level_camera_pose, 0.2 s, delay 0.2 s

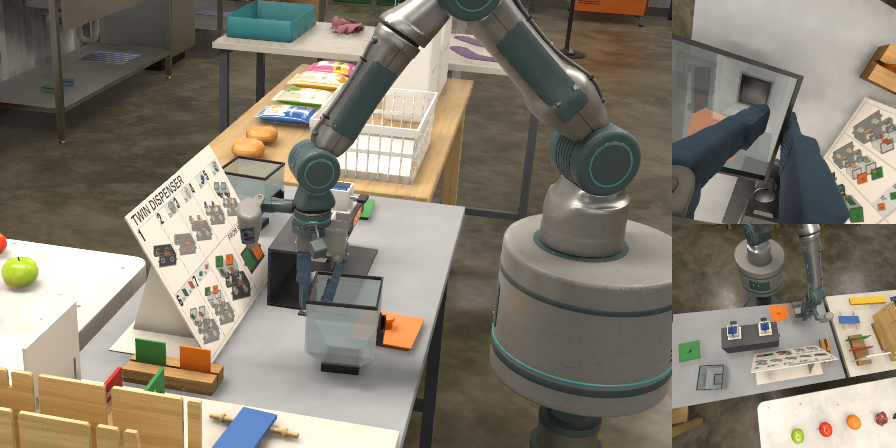R -12 767 1506, 0 100 1, -99 0 12, 19. Base. Camera 888, 2 38 92, 100 -4 0
R497692627500600501401500512019 B500500500

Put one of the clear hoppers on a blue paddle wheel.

R497693627500600500401500512000
